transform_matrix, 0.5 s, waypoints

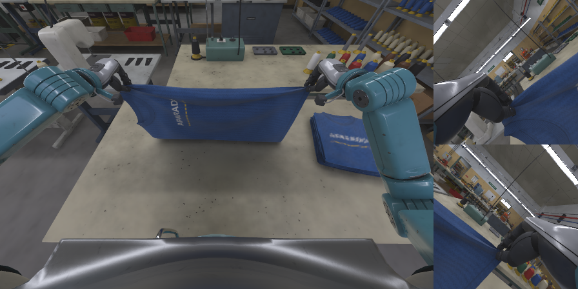R 576 -317 330, 54 0 -84, 84 0 54, 0, tips 16 34 125, 22 49 125, 2 47 125. L 578 307 329, 54 0 -84, -84 0 -54, 1, tips 15 -33 125, 22 -49 125, 5 -50 125. Base. Head 0 54. Camera 122 0 612, 58 0 -81, 0 -100 0
right matrix: 0.001 0.839 0.544 0.576 1.000 0.000 -0.002 -0.317 -0.001 0.544 -0.839 0.330; gripper: 0.000; thumb: 0.016 0.034 0.125; index: 0.022 0.049 0.125; middle: 0.002 0.047 0.125
left matrix: 0.001 -0.839 0.544 0.578 -1.000 0.001 0.003 0.307 -0.003 -0.544 -0.839 0.329; gripper: 0.001; thumb: 0.015 -0.033 0.125; index: 0.022 -0.049 0.125; middle: 0.005 -0.050 0.125
base: 0.000 0.000 0.000
head: 0.000 0.948

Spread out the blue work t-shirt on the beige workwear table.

right matrix: 0.000 0.858 0.513 0.534 1.000 0.000 0.000 -0.317 0.000 0.513 -0.858 0.286; thumb: 0.019 0.065 0.112; index: 0.018 0.028 0.115; middle: 0.005 0.039 0.121
left matrix: -0.003 -0.858 0.514 0.535 -1.000 0.004 0.001 0.307 -0.003 -0.514 -0.858 0.286; gripper: 0.000; thumb: 0.019 -0.065 0.111; index: 0.018 -0.029 0.115; middle: 0.005 -0.040 0.120
head: -0.002 0.948
